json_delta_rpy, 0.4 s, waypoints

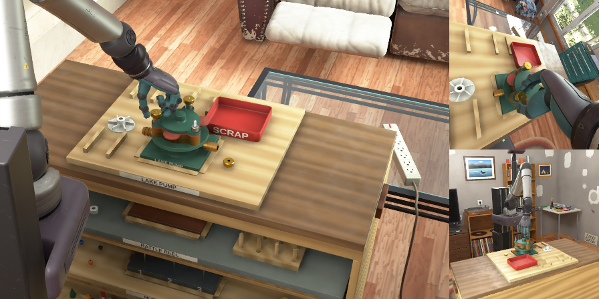R 493 -179 134, -6 9 -99, 54 -83 -11, 30, tips 15 25 124, 24 69 125, 6 69 125, -10 40 66, -21 39 59. Camera -941 -431 1107, 80 5 -60, 9 -100 3

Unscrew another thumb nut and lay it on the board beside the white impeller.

{"arm": {"position": {"x": 0.9, "y": -0.1, "z": 0.9}, "rotation": {"roll": -0.6, "pitch": 0.0, "yaw": -58.5}, "thumb": {"thumb_x": 0.4, "thumb_y": 1.3, "thumb_z": 0.5}, "index": {"index_x": 0.0, "index_y": -0.9, "index_z": 0.0}, "middle": {"middle_x": 0.0, "middle_y": 0.2, "middle_z": 0.1}, "ring": {"ring_x": 0.0, "ring_y": 0.0, "ring_z": -0.4}, "little": {"little_x": 0.3, "little_y": 0.0, "little_z": 0.1}}}
